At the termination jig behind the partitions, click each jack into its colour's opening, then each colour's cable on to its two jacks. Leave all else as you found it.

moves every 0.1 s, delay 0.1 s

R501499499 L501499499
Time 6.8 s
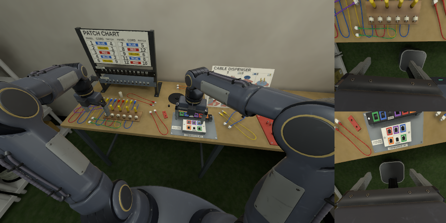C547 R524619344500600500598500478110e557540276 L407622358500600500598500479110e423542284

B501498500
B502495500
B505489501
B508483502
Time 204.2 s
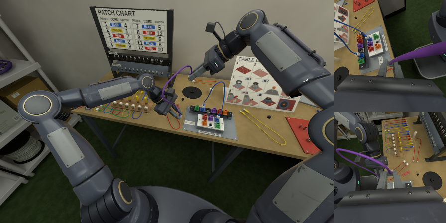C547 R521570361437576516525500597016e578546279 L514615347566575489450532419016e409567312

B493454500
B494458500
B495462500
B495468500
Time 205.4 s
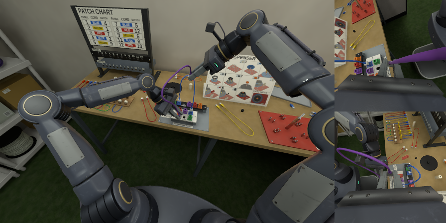C547 R521570362437576516525500597016e578546279 L514615347566575489450532419016e409567312

hold
R501500498 L500499499500499500500
R504505498 L501500501499496501500
R509513497 L502500503498491503500
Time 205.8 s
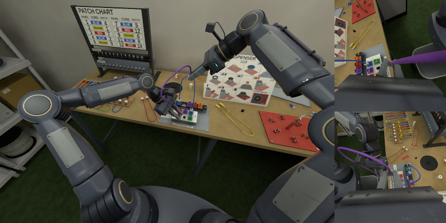C547 R521570361437576516525500597016e578546279 L514615347566575489451532419016e409567312

R518525495 L504500506495482506500
R525536493500499500500 L506500508494474508500
R530542493 L507500510493470508500
R530544497 L506500512494468506500
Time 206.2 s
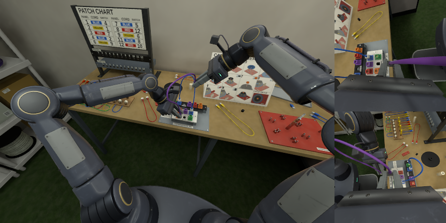C547 R528580360437576516524500597016e583546275 L515615349561579500470523407016e414559308

R527542508500499500500 L506500513494465505500
R522538520 L505500512495465504500
R519536533 L505500512496465502500
R517534540 L505499512497465500500
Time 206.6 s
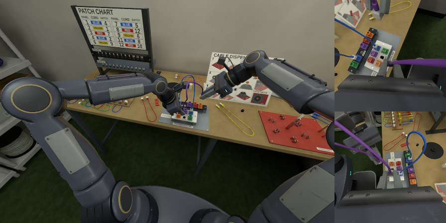C547 R539598364436576515523500597016e588550278 L518616355550584520517513402016e425549302

R515533543 L505499512498464498500
R514532542 L505499512499464497500
R506531538 L505499511500464496500e524494500
R497529532 L505498511501464494500e524496502
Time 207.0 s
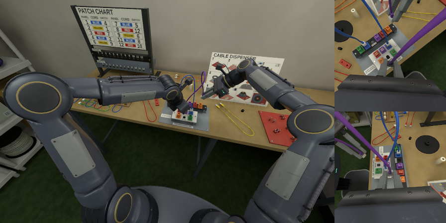C547 R546613381436576515523500597016e588564295 L520616361536585539563509423016e435543298

R484525521 L504498510502466493500e524497502
R473521513 L504498509504469492500
R472517508 L503498507504476493500
R477514505500499500500 L502499505503484495500
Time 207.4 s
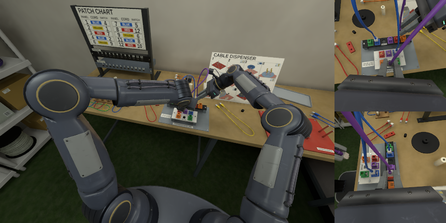C547 R540624392436576515523500597016e583574305 L522615365519581556593504463016e445541298

R483510503 L501499502501491497500
R490505501
R496501499
R499500499
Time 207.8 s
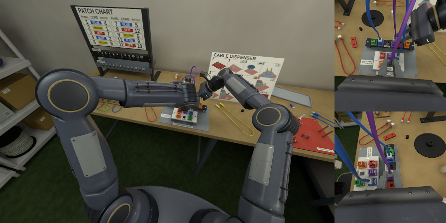C547 R533629394436576514522500597016e580576308 L523615367514578560597500477016e449541298

hold
hold
hold
hold
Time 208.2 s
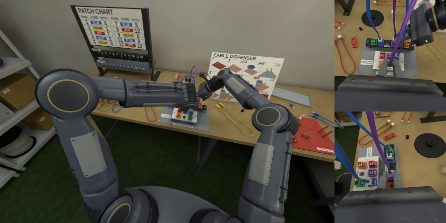C547 R533629394436576514522500597016e580576308 L523615367514578560597500477016e449541298

hold
R499499499
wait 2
R499500498
hold
R500499499
R500500499
R500501499500501499500
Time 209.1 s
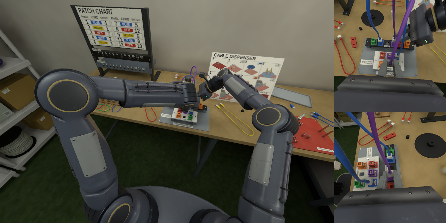C547 R533629394436576514522500597016e580576308 L523615367514578560597500477016e449541298

R500504499
R500506499500500498500
R500509499500500498500
R499510499500500498500
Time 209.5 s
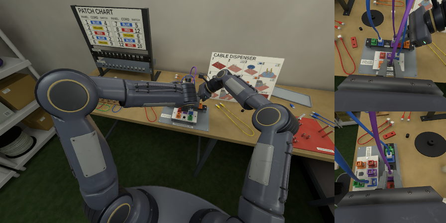C547 R533631394438577515523500597016e580576308 L523615367514578560597500477016e449541299

R499512499
R498515499499500497500
R498516499
hold
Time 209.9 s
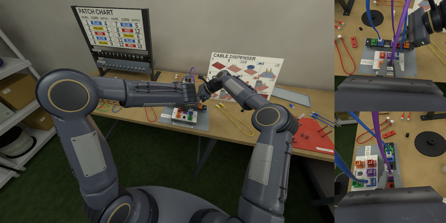C547 R533633395439577516523499597016e580576309 L523615367514578560597500477016e449541299

R497511499
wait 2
R498506498
R499502498499500499510
R499501498499500499509
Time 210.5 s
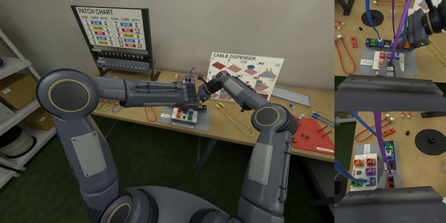C547 R533633394439578515523499597016e579576308 L523615367514578560597500477016e449541299

hold
R499501498
R500499498 L500500499
R503496498 L501505502
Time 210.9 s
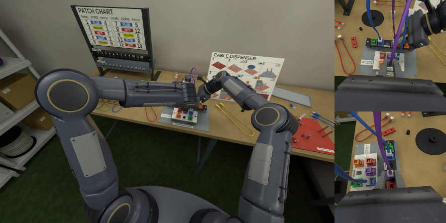C547 R533634394440578515523500597025e579576308 L523615367514578560597500477016e449541298

R508492497 L501510507
R517485495 L503518514
R524478493500500501500 L504525518
R531471492500499502500 L505524519
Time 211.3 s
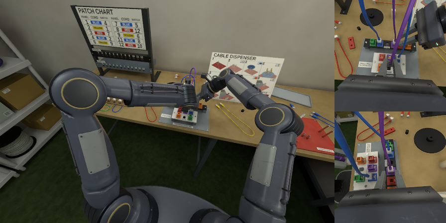C547 R538629392440578515523500597025e581574307 L524621372514579560597500477016e451543302

R536465490501499503503 L504519517
R538462489 L503512513
R537462489500500501500 L502506508
R533465491 L500502504
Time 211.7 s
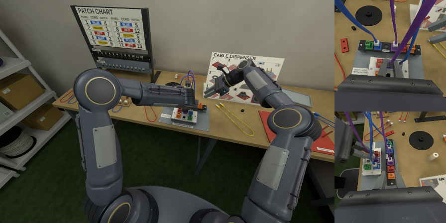C547 R554615389437576515523499597026e587572302 L525629378514578560597500477016e456547308

R526472492
R514483495
R506491497
hold
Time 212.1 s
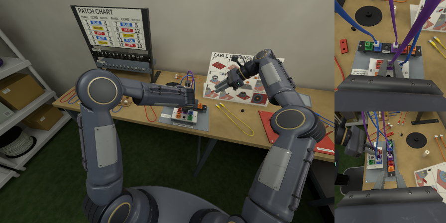C547 R563605386437576515523500597028e588571301 L525629379514578560597500477016e456547309

R500499499
hold
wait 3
L500501499
L499503499
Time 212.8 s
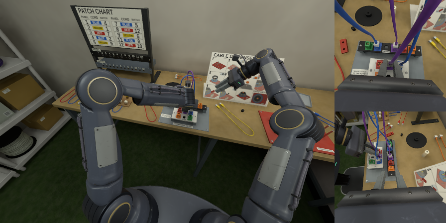C547 R564604386437576515523500597028e588572301 L525629379514578560597500477016e456547309

L499506499499500501500
L499508500498500501500
L499509500
L500510500498500500500
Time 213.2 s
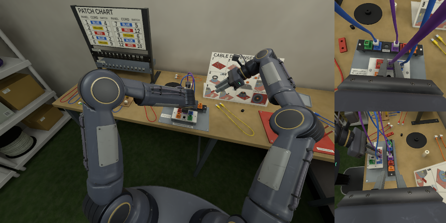C547 R564604386437576515523500597028e588572301 L525632379514579559597500477016e457548310

L500512501
L500512501
L500512502
L500512502498500500500
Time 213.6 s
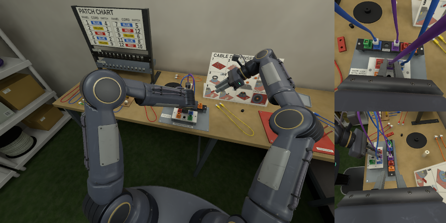C547 R564604387437576515523500597028e588572302 L526633380514580559597500477016e458549312

hold
L500512501
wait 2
L500507500
L500502499499500501510
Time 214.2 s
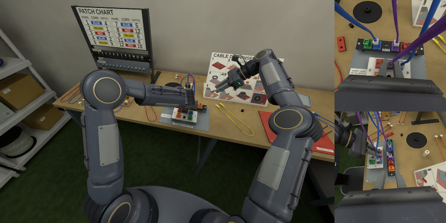C547 R564604387437576515523500597028e588572302 L526633380514580558597500477016e457549312

L500501499499500500509
L500501498499500500500
hold
hold
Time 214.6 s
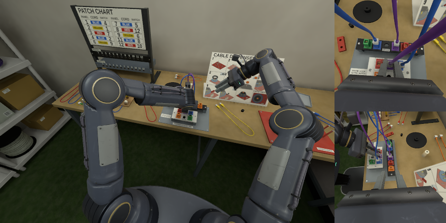C547 R564604387437576515523500597028e588572301 L525633379513581558597500477018e457549311

hold
R499499498500500500512
R501500492500502500500 L498496496
R503500484500505500500 L497493492
R505500471500508499500 L496485485
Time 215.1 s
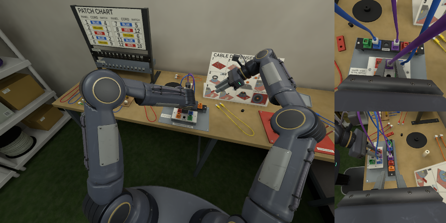C547 R564605385437576515524500597034e589570299 L525633379513581557597500477025e457548310

R506501462500510499500 L495480480501500500500
R509501453500513499500 L491473473502500499500
R509502448500514499500 L487470468502500499503e478485474
R509503445500515500500 L480469463502500499500e472485468
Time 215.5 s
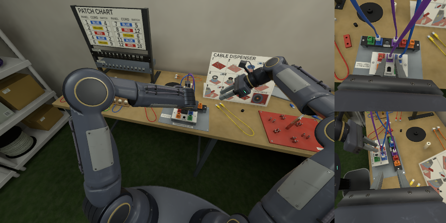C547 R567605371441577525538500593040e595555278 L523625371514580558597500477025e452544303

R509504447499515500500 L473475461e470487464
R508503455499512500500 L470482464501502502500
R506502465500509501500 L469485469501504506503
R503501479500505501500 L472491482503510512500
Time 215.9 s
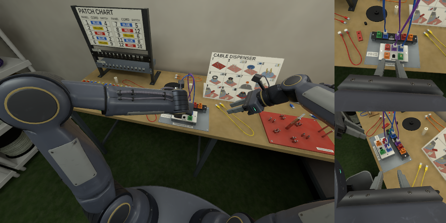C547 R572606350448577537557499582040e592543253 L513614355514578560597501476028e440538288

L476497498504516518500
L478501510504520522500
R499500500 L480502514505522525500
L480502515505522526500
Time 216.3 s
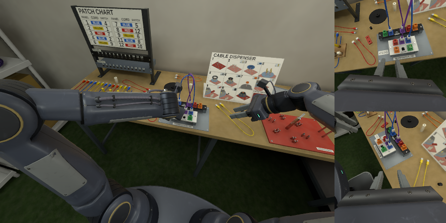C547 R573607345449576540561500579040e590541247 L502612353509578562586525456028e434537281

L480503515504523526500
L480503516503523526500
L480502515503522526500
L479502515502522528500
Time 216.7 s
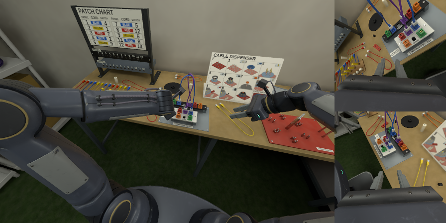C547 R573607345449576539561500580040e590541247 L494613360501576565552555435028e433537282

L480503515501522528500
L480503516500522528500
L479502516500522528500
L479502515499522528500
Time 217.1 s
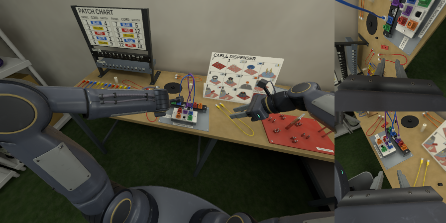C547 R573607345449576539561500580040e590541247 L486615366491574567503567426028e434538285

L480502515498521528500
L480502515497521528500
L480502515497521528500
L480502515497520528500
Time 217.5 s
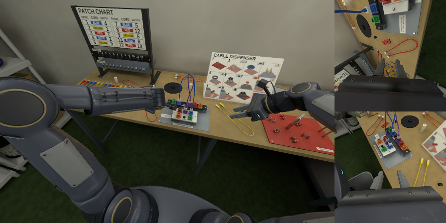C547 R573607345449576539561500580040e590541247 L477616373483571569453556431028e434539288

L480502515496520529500
L481503516495519528500
L482503517494517526500
L484506524495514521500
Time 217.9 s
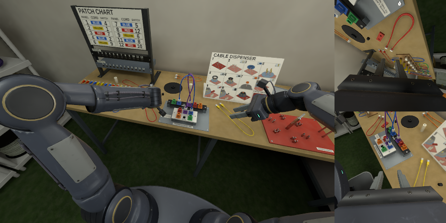C547 R573607345449576539561500580040e590541247 L469617380475566570418524448028e434540291

L488509533497510514500
L491514543498506508500
L494516550
L496517551e508524539
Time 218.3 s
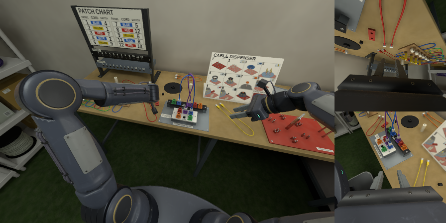C547 R573607345449576539561500580040e590541247 L463621394471565571408500461028e437544301

L496518548e507526537
L497519538501500500500e507523531
L498521525
L499523513
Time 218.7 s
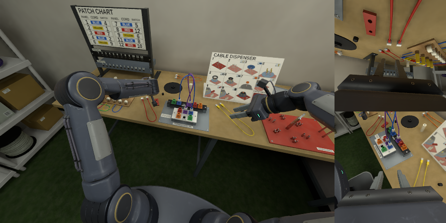C547 R572607345449576539561500580040e590541247 L461630414470565570408499461028e440554316

L500523504
L500517500
L500511499
L500505499
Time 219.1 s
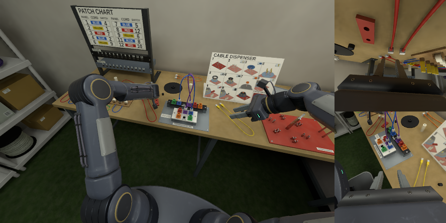C547 R572607345449576539561500580040e590541247 L461639418470564571408500461028e442559321

hold
hold
hold
L500501499
L500503498500501500500
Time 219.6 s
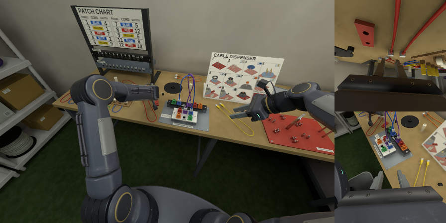C547 R572607345449576539561500580040e590541247 L461641418470564571408500461028e442560322

L501507498
L502510498500502499500
L502512498
L500511498
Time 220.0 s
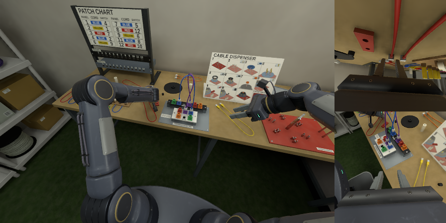C547 R572607345449576539561500580040e590541247 L462644418472564571407501463028e442560323

L500508499
hold
L499500499
L499499499500500500472
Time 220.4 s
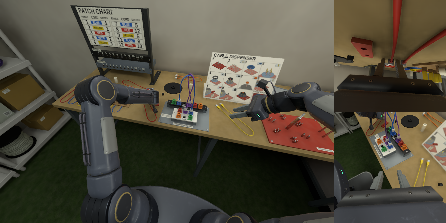C547 R572607345449576539561500580040e590541247 L462647418472564571407501464028e443562324

hold
hold
hold
hold
hold
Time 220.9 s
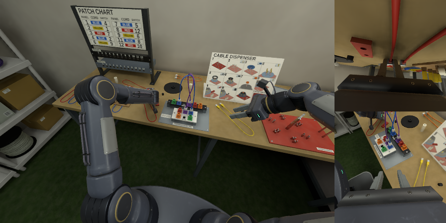C547 R572607345449576539561500580040e590541247 L462647418472564571407500464017e443562324

hold
hold
R499501499501496499500 L499494500
R498503499502490498500 L498488501
R497506499504482498500 L496477502499500500500
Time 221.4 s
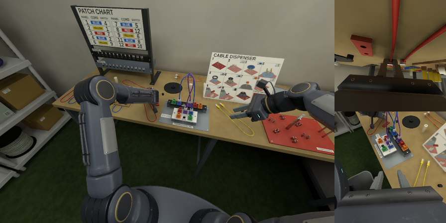C547 R572607345448576538557499582040e590541247 L462646418472564571407500464016e443561324

R496508499507474497500 L495468503
R496510499509469498500 L495460502497500499500
R496510499510468499500 L495456500495500497500
R496510499511467501500 L496450497493500495500e485491486
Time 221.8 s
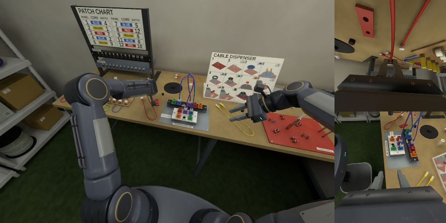C547 R571611345438575523521488597040e595545255 L460632419473567569407500464016e440557319

R496509498511470502500 L498449494490500494500
R497508498510476502500 L500446493488500493500
R498505499507483502500 L501445492488501493500
R499503499504491501500 L501444491488501493500
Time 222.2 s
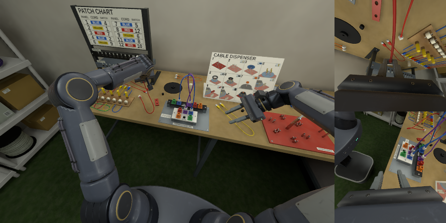C547 R569615344430571507482473595040e602552264 L459609417480579558407504463016e435553314

L500446491488500493500
L501449490488500493500
L502454490489500493500
L509459483489497490500
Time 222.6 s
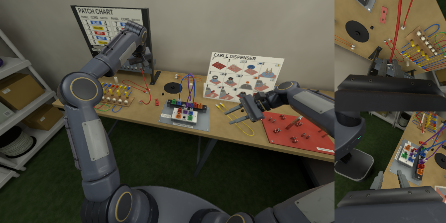C547 R569615344429570505478471593040e603554266 L460587413490589544407507463016e438554316

L517468474489494486500
L527476464487491481500
L534486457486489478500
R499499499 L539493453485488477500
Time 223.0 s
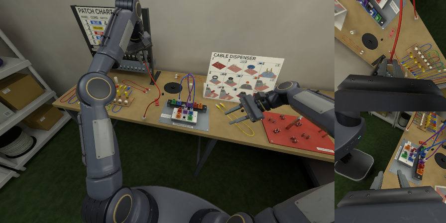C547 R569616344429570505478471593040e603554266 L469574401509596527415521452016e446557320

L539497453484490479500
L541503453483494482500
L541509456484497486500e483497491
L542511457484498487500
